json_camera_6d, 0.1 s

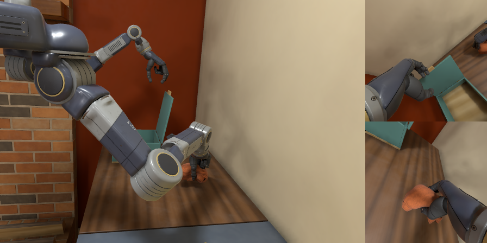R 47 214 999, -7 97 24, 19 -22 96, 12, tips 16 34 123, 24 59 124, 6 64 124, -10 43 56, -22 41 51. L -126 -200 1227, -8 97 24, -99 -5 -12, 40, tips 15 -19 124, 23 -74 125, 6 -74 125, -10 -40 67, -21 -39 60. Base. Camera 1270, 8 -97 -24
{"right": {"position": [0.047, 0.214, 0.999], "rotation": [-0.980, -0.114, 0.164, 0.186, -0.219, 0.958], "gripper": 0.012, "thumb": [0.016, 0.034, 0.123], "index": [0.024, 0.059, 0.124], "middle": [0.006, 0.064, 0.124], "ring": [-0.010, 0.043, 0.056], "little": [-0.022, 0.041, 0.051]}, "left": {"position": [-0.126, -0.200, 1.227], "rotation": [0.107, 0.247, -0.963, -0.991, -0.050, -0.123], "gripper": 0.040, "thumb": [0.015, -0.019, 0.124], "index": [0.023, -0.074, 0.125], "middle": [0.006, -0.074, 0.125], "ring": [-0.010, -0.040, 0.067], "little": [-0.021, -0.039, 0.060]}, "base": [0.000, 0.000, 0.000]}

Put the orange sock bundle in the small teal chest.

{"right": {"position": [0.032, 0.175, 1.001], "rotation": [-0.980, -0.115, 0.162, 0.184, -0.219, 0.958], "gripper": 0.000, "thumb": [0.016, 0.039, 0.122], "index": [0.023, 0.053, 0.124], "middle": [0.006, 0.061, 0.124], "ring": [-0.011, 0.043, 0.056], "little": [-0.021, 0.041, 0.051]}, "left": {"position": [-0.126, -0.200, 1.227], "rotation": [0.107, 0.247, -0.963, -0.991, -0.049, -0.123], "gripper": 0.040, "thumb": [0.015, -0.019, 0.124], "index": [0.023, -0.074, 0.125], "middle": [0.006, -0.074, 0.125], "ring": [-0.010, -0.040, 0.067], "little": [-0.021, -0.039, 0.059]}, "base": [0.000, 0.000, 0.000]}
